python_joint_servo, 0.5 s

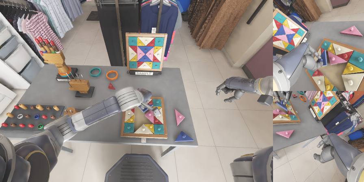R joints 96 73 -82 100 95 -70 -35, 412 -390 151, 0 0 -100, 82 57 0, 15, tips 15 26 124, 15 68 125, 7 44 75, -10 40 66, -21 39 60. L joints 24 38 -80 111 17 -84 39, 400 -31 70, 0 1 -100, -87 50 1, 4, tips 15 -32 124, 16 -55 126, 7 -45 63, -10 -43 56, -22 -42 50. Torso joints 527. Base. Head 2 55. Camera 105 0 617, 57 2 -82, 3 -100 0
right.servo_j([1.668, 1.277, -1.423, 1.742, 1.663, -1.218, -0.612])
right.gripper.move(0.015)
right.move_thumb(0.015, 0.026, 0.124)
right.move_index(0.015, 0.068, 0.125)
right.move_middle(0.007, 0.044, 0.075)
right.move_ring(-0.010, 0.040, 0.066)
right.move_little(-0.021, 0.039, 0.060)
left.servo_j([0.414, 0.662, -1.397, 1.945, 0.297, -1.474, 0.672])
left.gripper.move(0.004)
left.move_thumb(0.015, -0.032, 0.124)
left.move_index(0.016, -0.055, 0.126)
left.move_middle(0.007, -0.045, 0.063)
left.move_ring(-0.010, -0.043, 0.056)
left.move_little(-0.022, -0.042, 0.050)
torso.move(0.527)
base.move(0.000, 0.000, 0.000)
head.move(0.033, 0.957)

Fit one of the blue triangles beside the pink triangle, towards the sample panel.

right.servo_j([1.667, 1.277, -1.422, 1.741, 1.664, -1.218, -0.612])
right.move_thumb(0.015, 0.026, 0.125)
left.servo_j([0.451, 0.615, -1.442, 1.916, 0.255, -1.410, 0.660])
left.gripper.move(0.000)
left.move_thumb(0.016, -0.043, 0.121)
left.move_index(0.018, -0.044, 0.121)
